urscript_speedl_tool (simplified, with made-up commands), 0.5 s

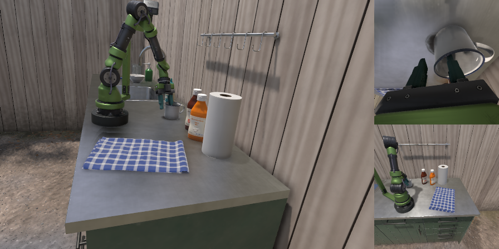R -78 321 1198, 18 93 -33, 88 0 48, 44. Camera 385, 3 32 95, 99 -11 0

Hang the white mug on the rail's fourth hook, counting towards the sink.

speedl(in_tool([0.000, 0.000, 0.000, 0.02, 0.00, -0.01]), a=5)
rq_move(255)
